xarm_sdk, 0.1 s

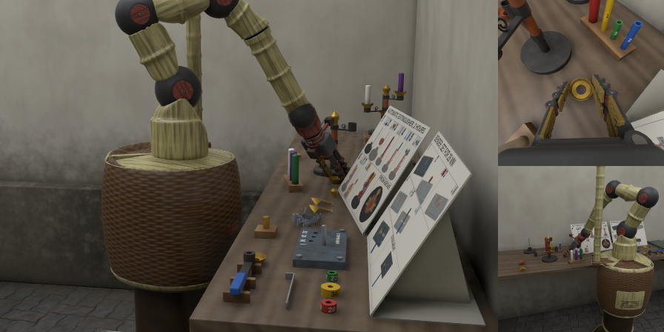R 353 430 33, 19 62 -76, 96 -29 0, 50. Camera 945 -1457 499, -42 88 -22, 90 43 -1
arm.set_servo_cartesian([353.2, 429.6, 32.7, 179.9, -40.8, 73.0])
arm.set_gripper_position(324)

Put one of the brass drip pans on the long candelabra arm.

arm.set_servo_cartesian([352.5, 429.9, 43.8, 179.9, -40.8, 73.0])
arm.set_gripper_position(266)
